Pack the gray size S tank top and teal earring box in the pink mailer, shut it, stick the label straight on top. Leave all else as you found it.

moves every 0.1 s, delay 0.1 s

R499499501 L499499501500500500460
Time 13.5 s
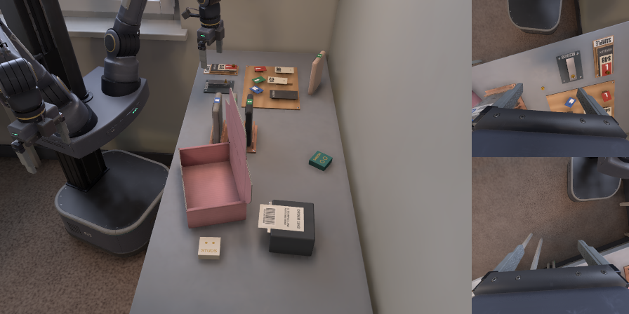C544 R384673425500600500541500591110e336608486 L481679558500600500541500591110e423610611

L499499502500503500460
L499498504500507500460
L500496509500514500500
L500493513500522500460
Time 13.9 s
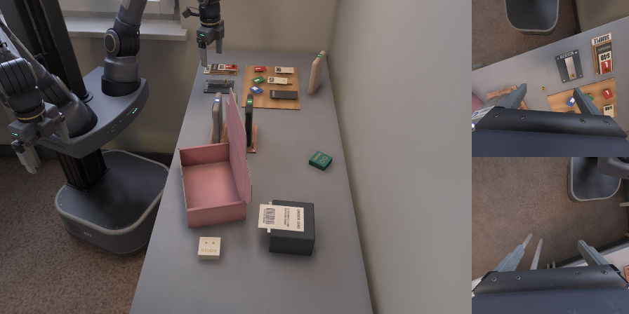C544 R384673425500600500541500591110e336608486 L480678559500600500548500588087e423610611

L499492515500527500460
L499492516500529500468
L500492517500530500500
L500493516500529500500
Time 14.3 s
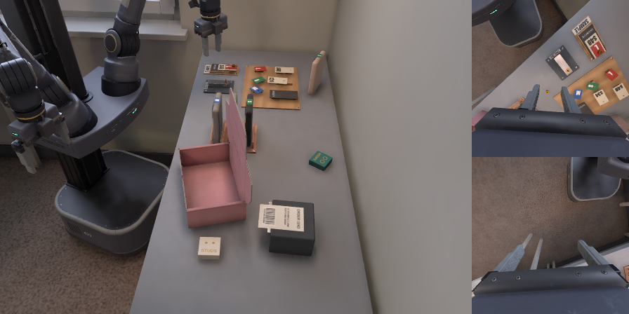C544 R384673425500600500541500591110e336608486 L481675565500600500579500562038e421610616

L499492516500530500500
L499492516500530500500
L499492516500530500500
L499492517500530500500
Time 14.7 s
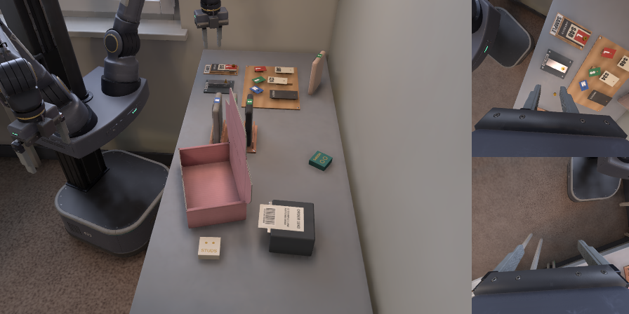C544 R384673425500600500541500591110e336608486 L481672572500600500598500521038e419610620

L499492516500529500500
L500492516500529500500
L500494513500524500500
L499496508500516500500
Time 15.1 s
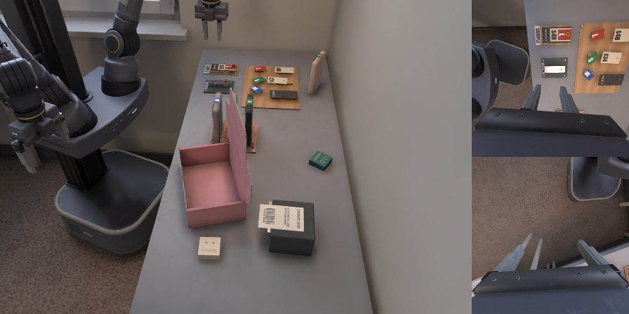C544 R384673425500600500541500591110e336608486 L481669579500600500598500478038e417609623

L499497505500508500500
L499498502500503500500
hold
hold
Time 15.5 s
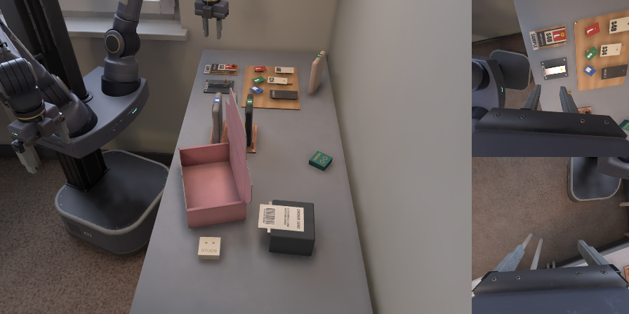C544 R384673425500600500541500591110e336608486 L481668580500600500594500467038e416609624

L500500501
hold
hold
L499499502
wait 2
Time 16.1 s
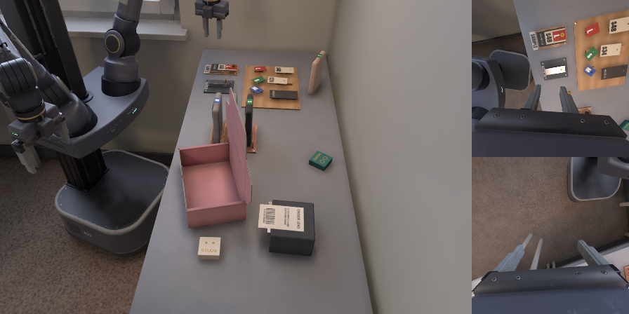C544 R384673425500600500541500591110e336608486 L481668580500600500595500467038e416609624

hold
B501498501
B505492503
B510484506
B514477509
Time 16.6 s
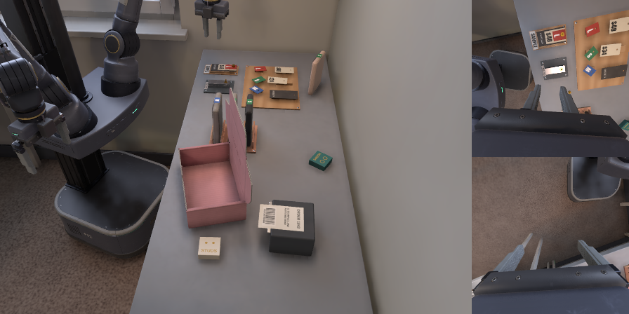C544 R385673424500600500540500592110e336608485 L481668579500600500595500468038e416609623

B518470512
B523463515
B527457517
B529452518
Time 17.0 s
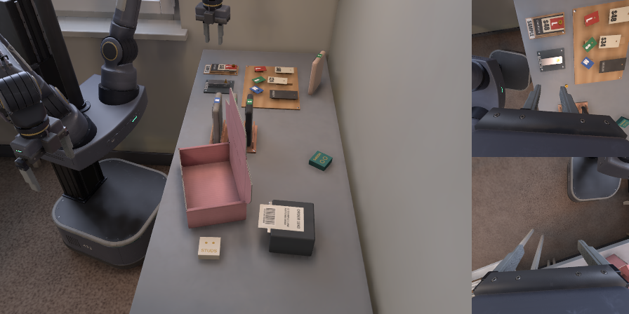C544 R394673408500600500536500593110e341608469 L483668567500600500596500472038e416609610

B532448520
B535444523
B536443523
B536442523
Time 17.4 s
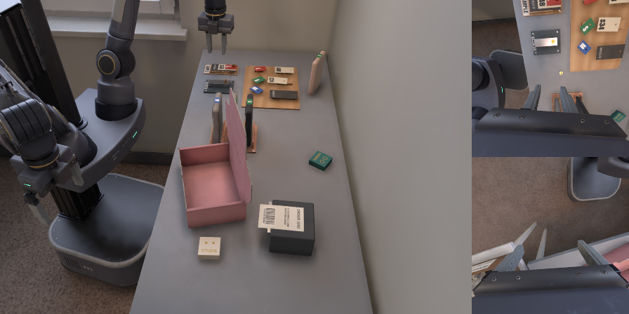C544 R408673384500600500530500595110e351608443 L486668548500600500598500478038e417609588

B537441523
B537442523
B535444522
B533446522
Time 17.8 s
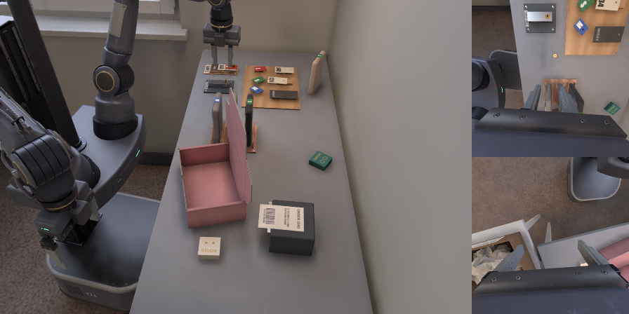C544 R425673358500600500524500597110e365608413 L492668528500600500599500485038e420609563

B531449520
B529454518
B524462515
B520468513
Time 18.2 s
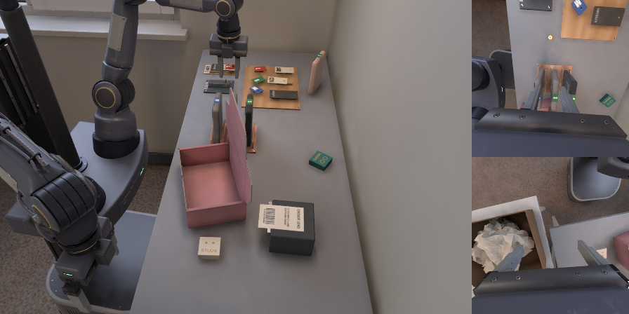C544 R441674338500600500518500598110e378608389 L498668511500600500600500491038e424609541

B516474511
B512481508
L499500501 B507488504
hold
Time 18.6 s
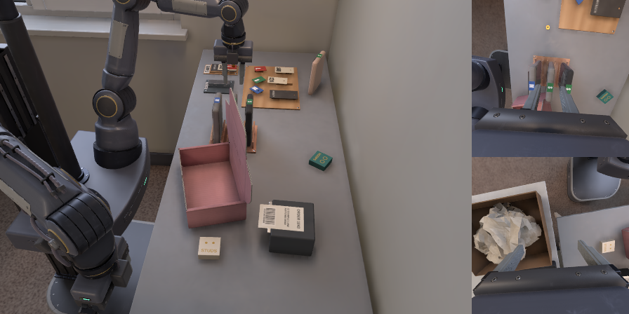C544 R449674329500600500515500599110e385608376 L501668504500600500600500494038e426609530

hold
hold
hold
hold
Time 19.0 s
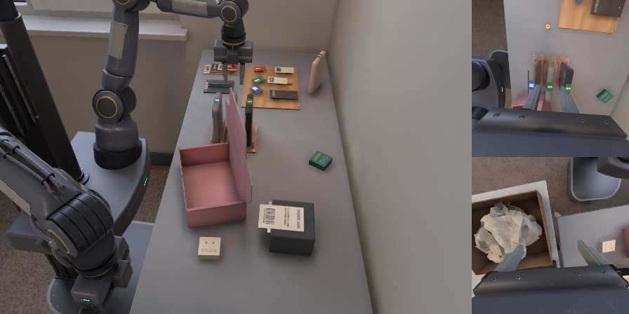C544 R449673329500600500515500599110e386608375 L501668504500600500600500494038e426609529

hold
hold
L499502495
L498507490
L498514488
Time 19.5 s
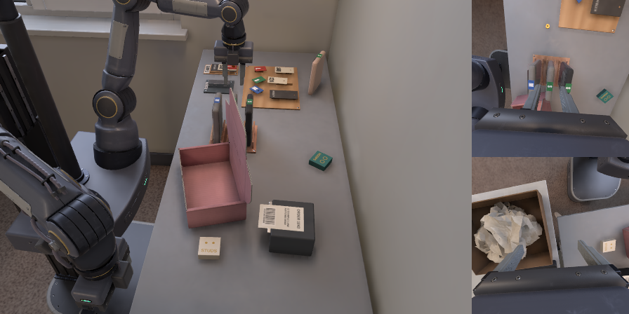C544 R449673329500600500515500599110e386608375 L501668503500600500600500494038e427609529

L498519490500501499500
L499519494
L499514498
L499508501
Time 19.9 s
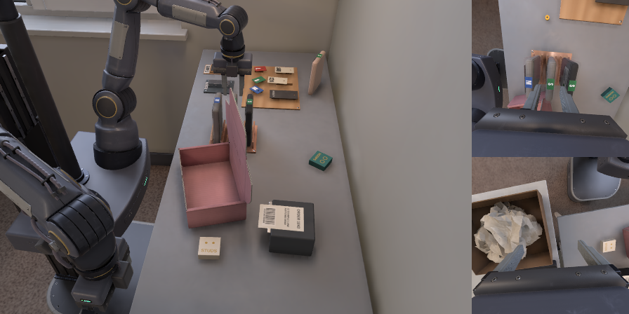C544 R449673329500600500515500599110e386608375 L500675499500600500600500493038e428610528

hold
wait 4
L499499500
hold
hold
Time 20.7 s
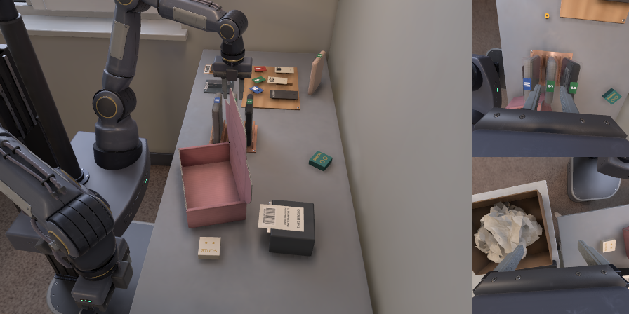C544 R449673329500600500515500599110e386608375 L500678498500600500600500493038e428610528

hold
L499506501
L499512501500500500496
L499518501
L499520501
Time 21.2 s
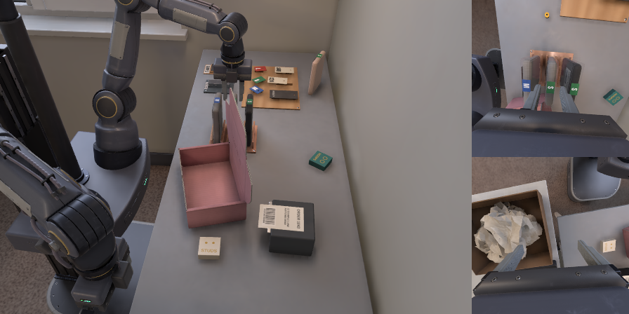C544 R449673329500600500515500599110e386608375 L500680498500600500600500493038e429610528

L499518501
L499513500500500500496
L498507500
hold
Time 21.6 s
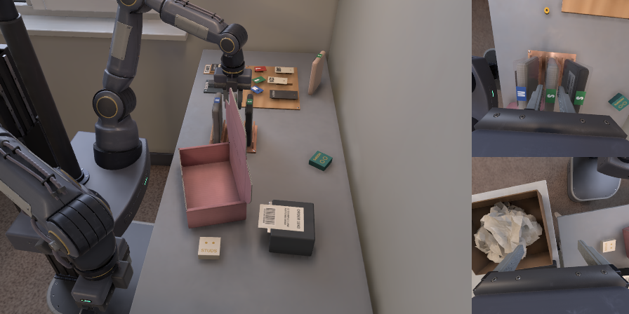C544 R449673329500600500515500599110e386608375 L500688498500600500600500493030e430610528

hold
L499500500500500500496
hold
L499499501500500500496
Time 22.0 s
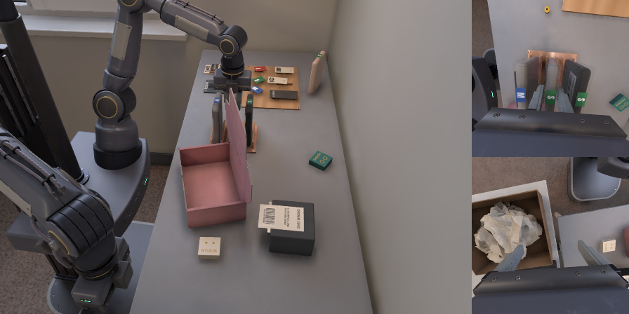C544 R449673329500600500515500599110e386608375 L500689498500600500600500493026e430610528

L499499501
L499499500500500500496
hold
L500499500500500500496
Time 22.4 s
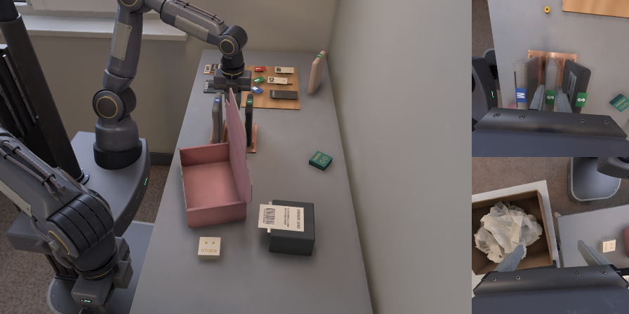C544 R449673329500600500515500599110e386608375 L500689498500600500600500493022e430610528

hold
L499500501500500500505
hold
hold
L499491501
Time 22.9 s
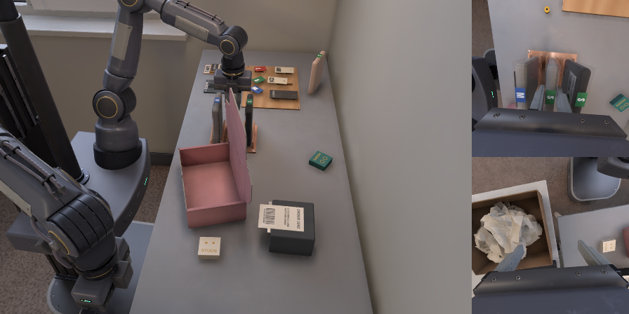C544 R449673329500600500515500599110e386608375 L500689498500600500600500493021e431610528

L500481502
L500469503
L499460504
L498451505500500498500
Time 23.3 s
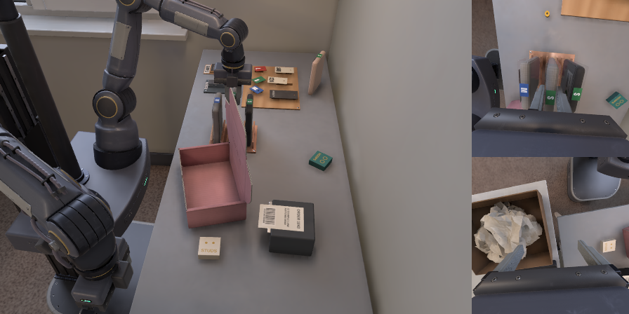C544 R449673329500600500515500599110e386608375 L500682499500600500600500493021e429610528

L497447504499500497500
L493447503499500494500
L488450502499498492500
L480458505499492493500
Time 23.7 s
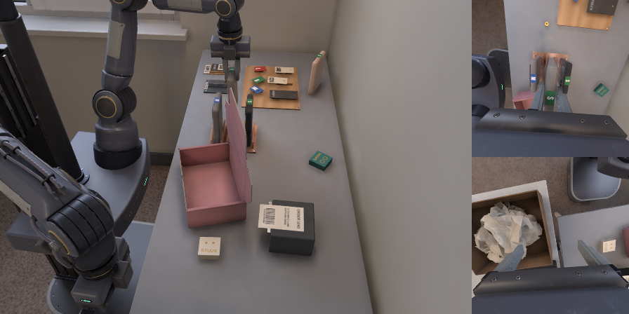C544 R449673329500600500515500599110e386608375 L499660501505600499600495493021e423608529

L475471509498485496500
L471483505496477500500
L469492499495472504500
L472499487495470505500
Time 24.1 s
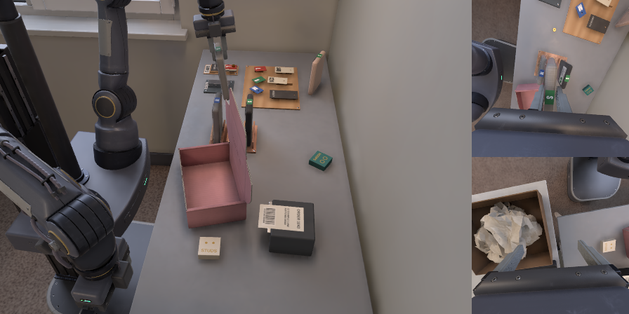C544 R449673329500600500515500599110e386608375 L489646503512599498598489515021e411607532

L477503476495470505500
L481506466495470505500
L485508461495469505500
L490511457495470504500
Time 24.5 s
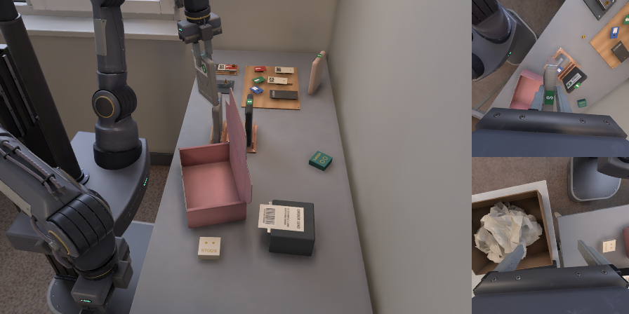C544 R449673329500600500515500599110e386608375 L479647493506600495582498557021e409608532

L495513454494470504500
L499515452494469504500
L501517452494468505500
L504518456494470504500
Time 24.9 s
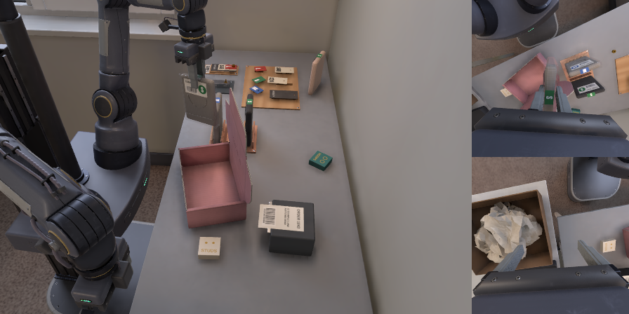C544 R449673329500600500515500599110e386608375 L477653473503599489548508587021e416607529

L508519458494470504500
L511519462494470504500
L512518467495471504500
L509513477496478503500
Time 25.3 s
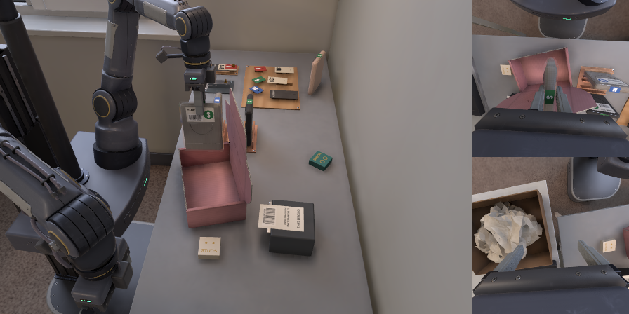C544 R449673328500600500515500599110e386608375 L480662454503598483505517598021e426607523

L506508487497486501500
L503503495498494500500
hold
hold
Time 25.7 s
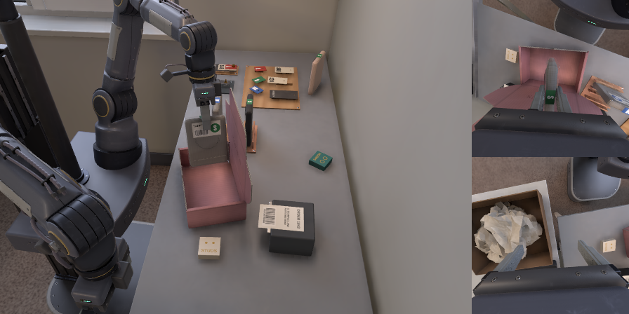C544 R449673328500600500515500599110e386608375 L483666447504598480481521596021e430608519

L499499501500500500500
L499500501
L500506499497500499500
L501513497493500498500
L503524493487500498500
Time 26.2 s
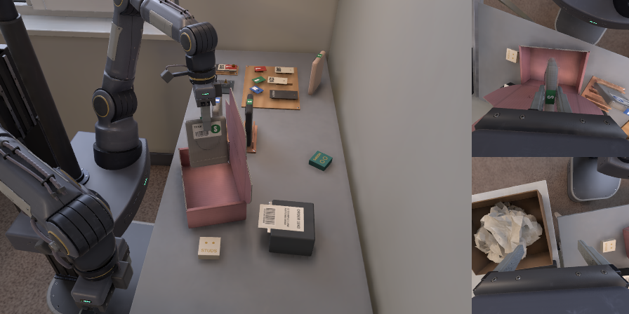C544 R449673328500600500515500599110e386608375 L483666447504598479481521596021e430608519

L504534489481500497500
L505538486479500496500
L504536485479500495500
L504534485481500496500
